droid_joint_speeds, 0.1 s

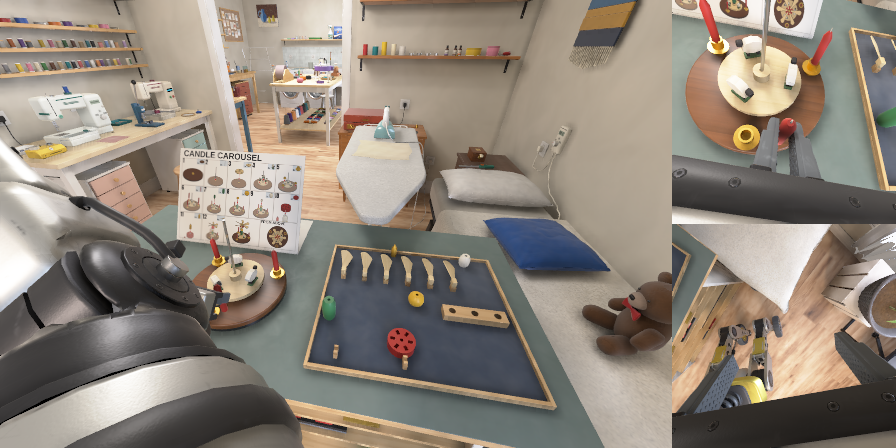R joints 161 65 -120 108 128 -115 44, 300 -320 454, 0 0 -100, 0 -100 0, 110. L joints 29 125 -113 137 -49 -45 -27, 150 507 107, 59 39 -71, 55 -84 0, 13. Torso joints 417. Base. Head 50 34. Camera 97 68 539, 53 63 -56, 77 -64 0

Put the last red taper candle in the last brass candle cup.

[-0.01, 0.01, -0.01, 0.02, -0.01, 0.02, 0.00, 0.00, 0.19, 0.04, -0.27, -0.38, -0.49, 0.23, 0.44, 1.00, 0.008, 0.000, 0.000, 0.00, 0.00, 0.00]
